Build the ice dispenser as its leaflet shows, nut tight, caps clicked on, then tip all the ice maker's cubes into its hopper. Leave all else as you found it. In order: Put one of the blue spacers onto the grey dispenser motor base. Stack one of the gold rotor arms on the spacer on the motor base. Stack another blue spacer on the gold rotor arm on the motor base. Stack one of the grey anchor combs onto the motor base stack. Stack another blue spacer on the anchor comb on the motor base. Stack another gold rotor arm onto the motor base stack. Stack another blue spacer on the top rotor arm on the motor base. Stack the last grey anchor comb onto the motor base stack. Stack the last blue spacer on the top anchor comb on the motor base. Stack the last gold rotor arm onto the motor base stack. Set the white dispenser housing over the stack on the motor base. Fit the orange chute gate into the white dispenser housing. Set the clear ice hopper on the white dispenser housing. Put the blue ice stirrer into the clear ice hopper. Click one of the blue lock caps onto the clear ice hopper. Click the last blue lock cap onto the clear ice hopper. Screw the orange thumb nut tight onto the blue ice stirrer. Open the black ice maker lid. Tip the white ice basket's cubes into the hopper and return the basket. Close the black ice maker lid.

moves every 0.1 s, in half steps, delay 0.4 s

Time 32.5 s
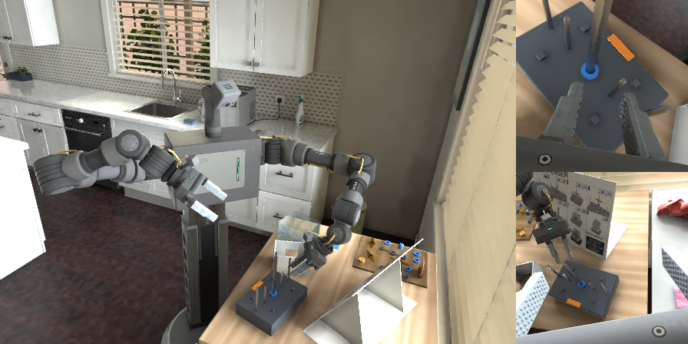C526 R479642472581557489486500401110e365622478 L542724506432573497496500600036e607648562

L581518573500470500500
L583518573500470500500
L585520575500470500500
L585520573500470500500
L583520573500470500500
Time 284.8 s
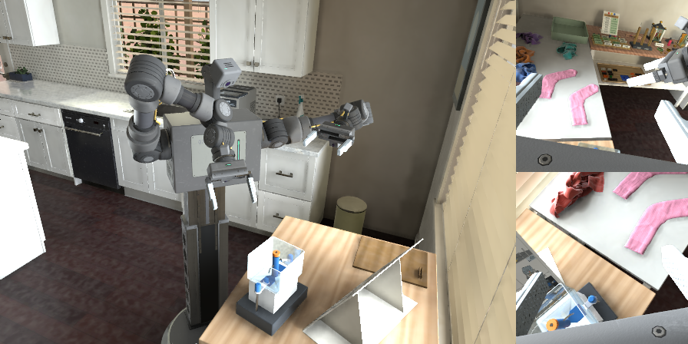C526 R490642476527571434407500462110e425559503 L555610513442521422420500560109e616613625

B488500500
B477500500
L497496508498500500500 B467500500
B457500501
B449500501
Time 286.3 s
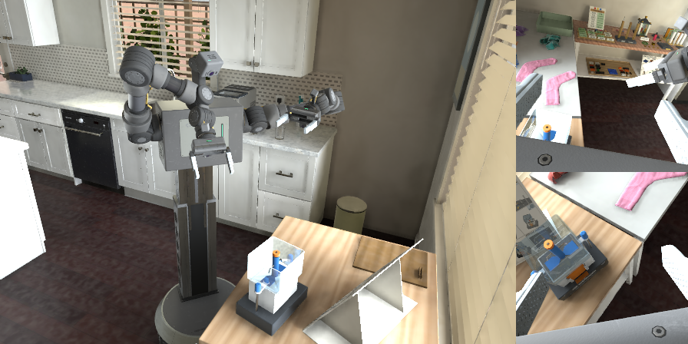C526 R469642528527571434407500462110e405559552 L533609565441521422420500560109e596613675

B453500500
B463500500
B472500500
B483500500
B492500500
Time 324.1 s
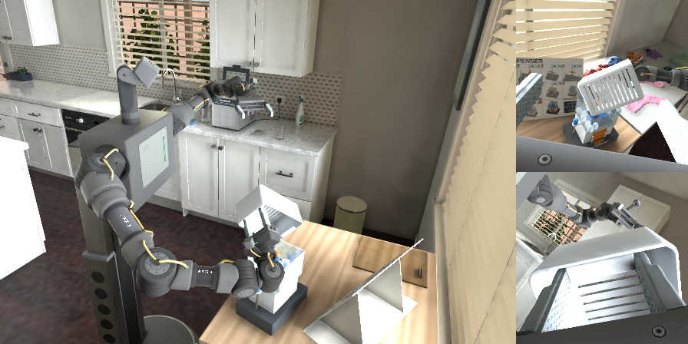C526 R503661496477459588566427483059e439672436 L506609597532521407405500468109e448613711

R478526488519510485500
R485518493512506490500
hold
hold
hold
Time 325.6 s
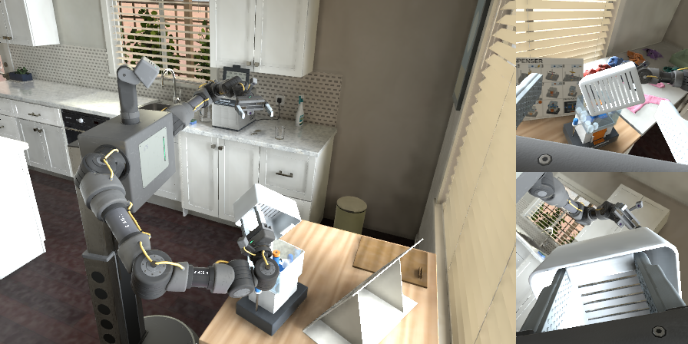C526 R501660500477464590562423485059e438668433 L506609597532521407405500468109e448613711

R496472548461500493500
R492474549459500491500
R487476553459500491500
R485478552461500493500
R479484551461500493500
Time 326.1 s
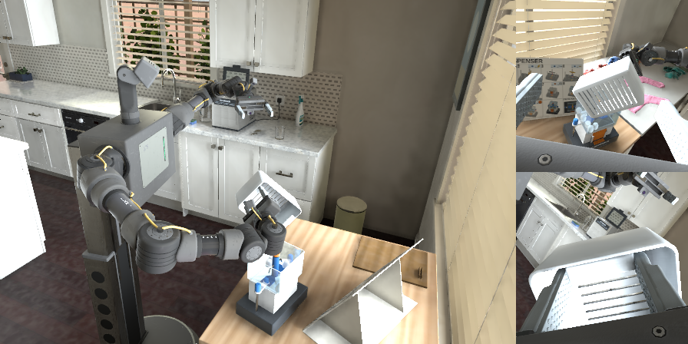C526 R503651512475494597566426513059e445643430 L506609597532521407405500468109e448613711

R477488549461500493500
R477492541464508498500
R480494531467516504500
R484498524472524509500
R486500520474528510500
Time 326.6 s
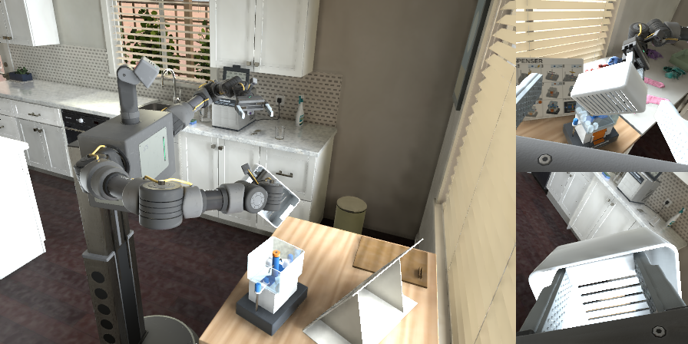C526 R500646525476530592562431538059e448615434 L506609597532521407405500468109e448613711

R485502518474528512500
R485500518474528512500
R484502522476528512500
R482502521474530512500
R481504519474528512500
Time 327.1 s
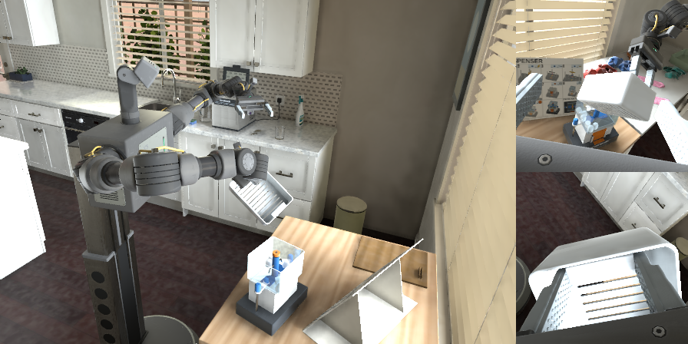C526 R495645533487554583571447546059e446599437 L506609597532521407405500468109e448613711

R479504517474528512500
R477506516474528512500
R477506516474528512500e498446548
R477506518474528512500
R475506518474528512500
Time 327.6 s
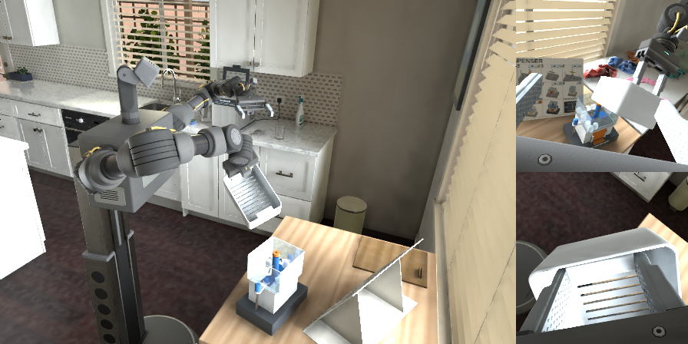C526 R490646538501573568588467535059e444586444 L506609597532521407405500468109e448613711

R473506518474528512500
R475506516474528512500
R475506516474528512500
R473506516474528512500
R473506516474528512500
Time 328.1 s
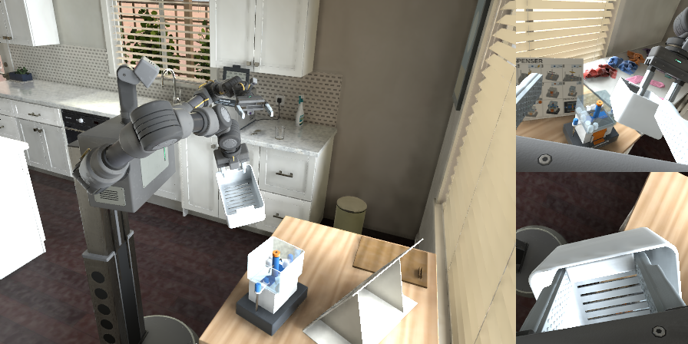C526 R484648543507587548597483517059e444573458 L506609597532521407405500468109e448613711

R473504516474528512500
R473504516474528512500
R473504514476526512500
R482502509483516507500
hold
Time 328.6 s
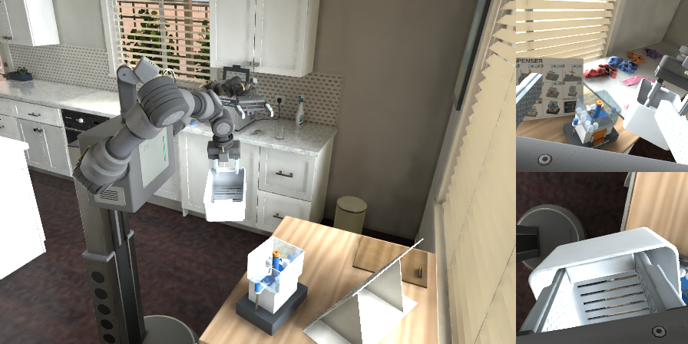C526 R478649547506597525600495494059e444564476 L506609597532521407405500468109e448613711

hold
R501500496502500500500
hold
B500500502
B500500508
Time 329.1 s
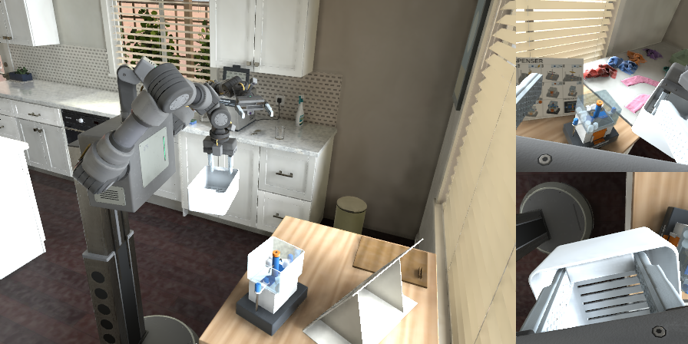C526 R473650550502600510598500479059e444561486 L506609598532521407405500468109e448613711

B500500518
B500500529
L497500504 B500500538
B500500546
B500500555
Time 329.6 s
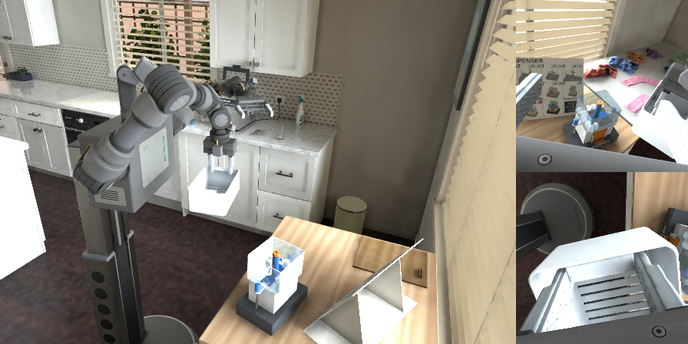C526 R473650550502599511598500480059e445562486 L506609598532521408406500467109e447613712

B500500562
R498498502 B500500568
L498498502 B500500574
R498500502498500500500 B500500578
L498500502 B500500583
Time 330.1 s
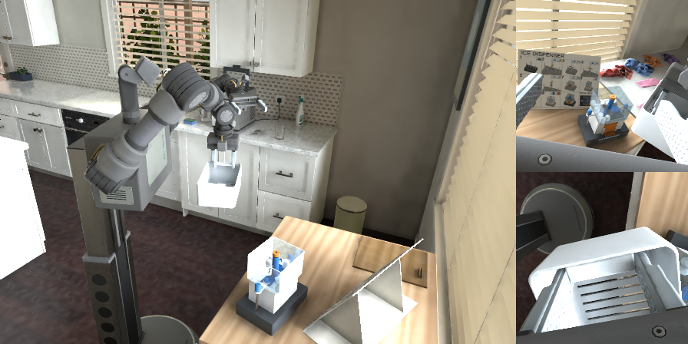C526 R475650563501599511600500494059e456562496 L500609616545521413411500454109e426613720

L498500502 B500500585
B500500587
B500500587
B500500586
B500500583
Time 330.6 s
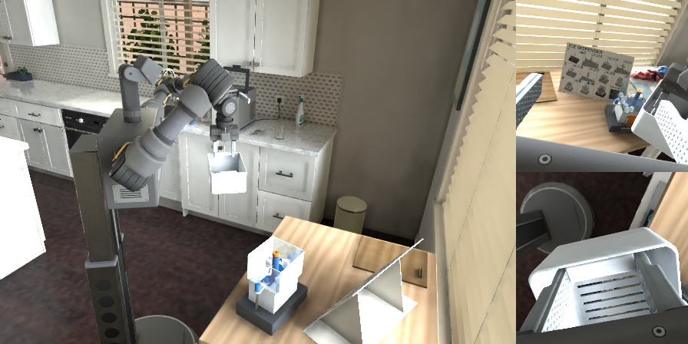C526 R472650589498599510598500521059e471562520 L483609646566521428426500432109e383613727

R500498498 B499500581
B499500577
B500500572
B500500565
L502500498 B500500557
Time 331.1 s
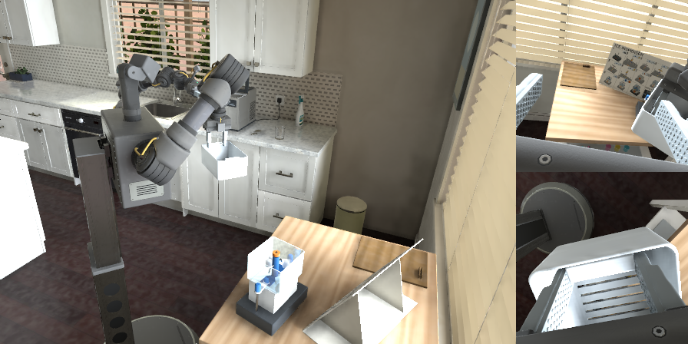C526 R461650616495599509587500549059e481562550 L454609674585521451450500413109e335614721

B500500551
B500500541
B500500532
L502500498 B500500522
R503500496 L505500497 B500500513
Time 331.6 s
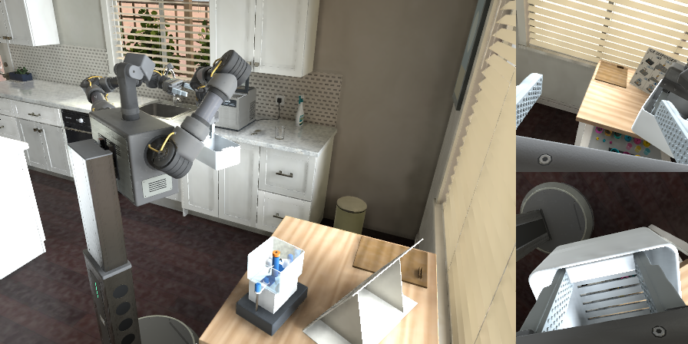C526 R445650636493599507571500570059e482561579 L423609690595521475475500403109e294614703

R505500497 B501500506
B505500506
B512500513
B519501523
B526501531
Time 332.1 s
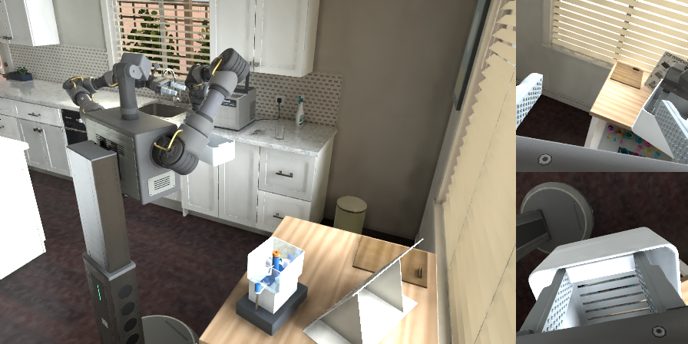C526 R439650642492599507565500576059e481561586 L412609693596521484483500401109e284613697

B532501538
R499500506 B538502543
L500500502 B544502552
B549503558
R500500502 B555503565
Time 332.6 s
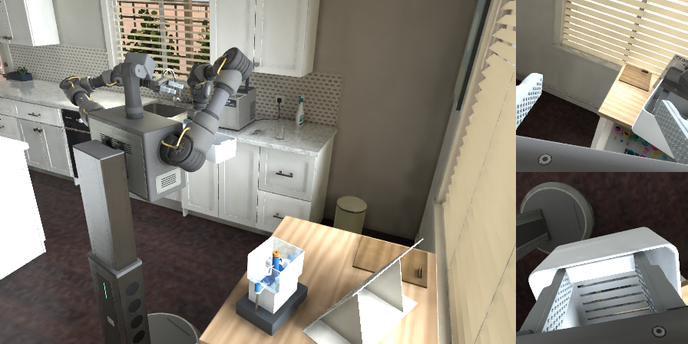C526 R439650650492599507560500580059e484561598 L409609700597521490489500401109e281613696

B559504571
B563504574
B566505580
B568505582
L496500499 B570506585
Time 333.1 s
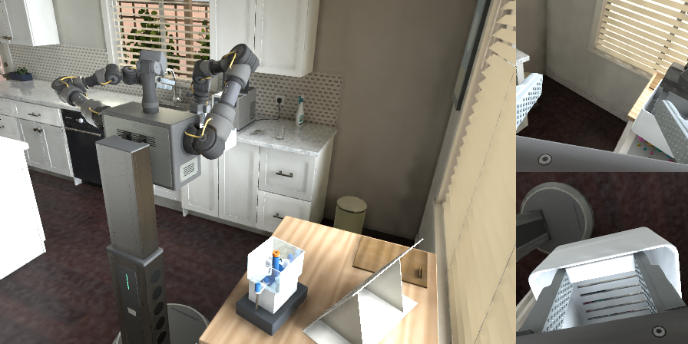C526 R435650679491599505543500590059e489561636 L396609722597521508509500400109e271613693

B573506587
R496500499 B574506588
R496500501 B573506586
B573506587
B572506586
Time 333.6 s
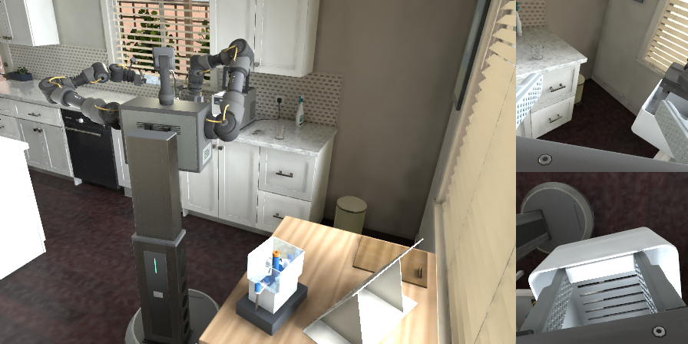C526 R419650719490599502516500599059e484562693 L370609749591521535536500407109e258614686

B570506583
B567506580
B564506576
B560505571
B557505566
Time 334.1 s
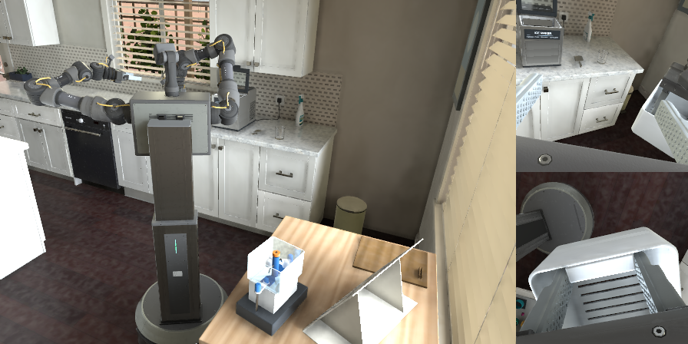C526 R386650760490599498482500598059e452562761 L329609771574521564566500425109e245614672

B552504559
L502498498 B547503553
R503498496 B541503546
B535502539
R505498497 B528502531
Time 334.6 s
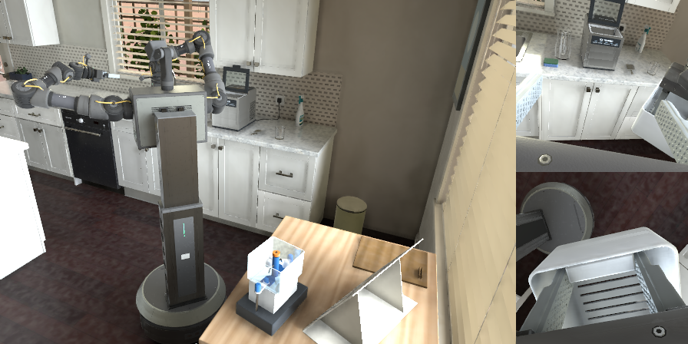C526 R355650779491599496458500591059e423562793 L297609777556521580582500443109e240614662

L505498497 B522501521
B515501515
R506498499 B509501507
L506498501 B504501501
B506501494
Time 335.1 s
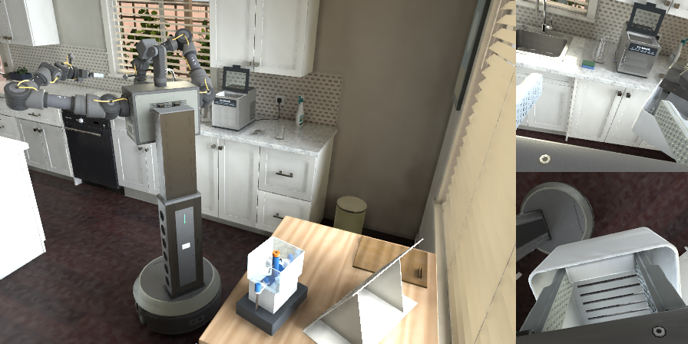C526 R331650789492599494443500582059e396562814 L274610776541521589591500458109e238613653

B514501486
B523501476
R494502509 B532500461
L493506515 B539499447
R500502512498502500500 B547498438
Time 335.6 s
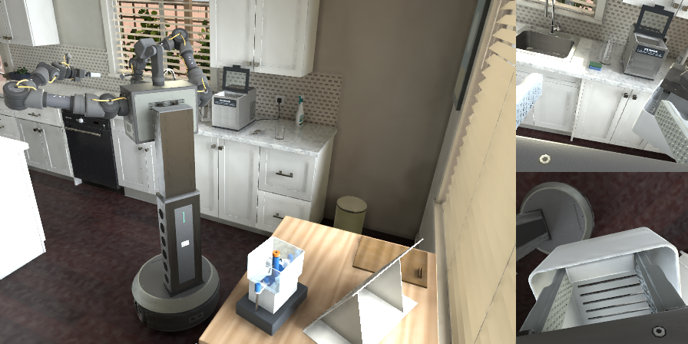C526 R327650791492599494442500581059e391562819 L270609778539521590592500460109e236613655

B554496432
L507498505 B560495426
R503500505 B564494423
B568494422
B572493420
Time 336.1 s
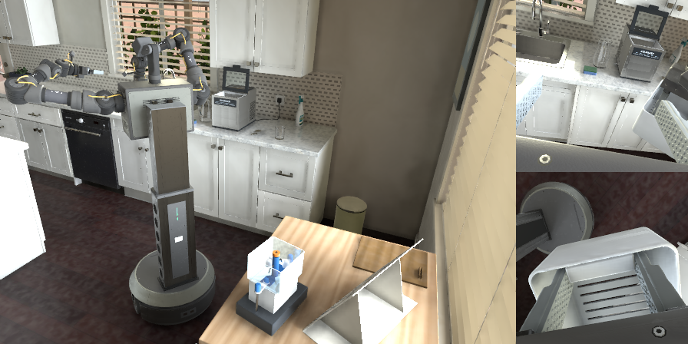C526 R326650811491599495451500587059e393562832 L268610803548521585587500451109e222613685

B575493417
B577492416
B577492418
B575492421
B573493425
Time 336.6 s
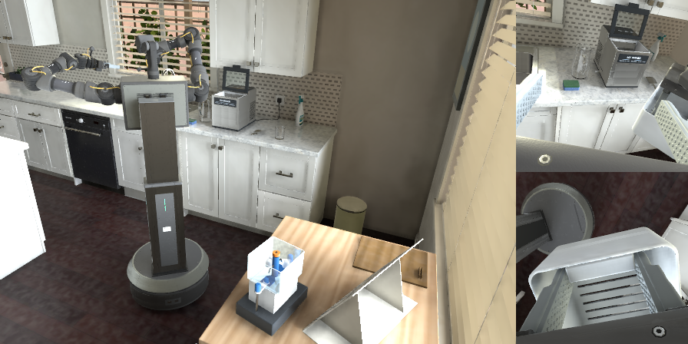C526 R336650852490599497475500597059e406562855 L278609859568521570572500430109e203613756

B570493430
B567494434
B563495438
B558495444
B551496449
